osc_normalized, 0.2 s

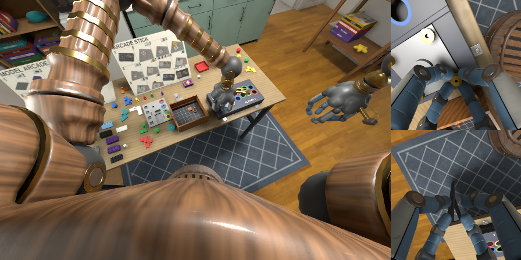R 448 -524 999, 0 0 -100, 55 84 0, 30, tips 0 -25 178, 25 0 179, 0 25 179, -24 0 178. L 540 -102 872, 4 -2 -100, -71 -71 -2, 19, tips 0 19 179, 19 0 179, 0 -19 178, -19 0 179. Base. Camera 84 -7 1521, 41 5 -91, 11 -99 -1

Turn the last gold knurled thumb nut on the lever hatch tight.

[0.000, 0.000, 0.000, 0.000, 0.000, 0.000, 0.69, 0.000, 0.000, 0.000, 0.000, 0.000, 0.000, 0.000, 0.000, 0.000, 0.000, 0.000, 0.000, 0.000, 0.000, 0.000, 0.000, 0.000, 0.000, 0.99, 0.000, -0.035, -0.017, -0.045, 0.000, -0.025, 0.000, 0.046, -0.021, 0.046, 0.000, -0.025, 0.000, 0.000, 0.000]
